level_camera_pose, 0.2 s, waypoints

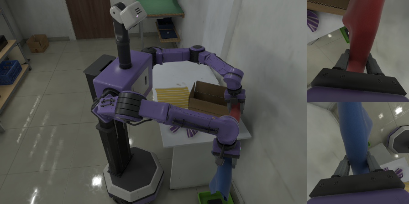R 289 743 436, 20 98 -6, -93 21 31, 50. L 432 763 757, 28 95 -13, 86 -31 -40, 50. Base. Camera 1102, -1 68 73, 100 1 0
R572686359520598494407521531050 L608691439528595487586469460050 B500500500

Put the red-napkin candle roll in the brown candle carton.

R572686359520598494407521531040 L608690439528595487586469460040 B500500509
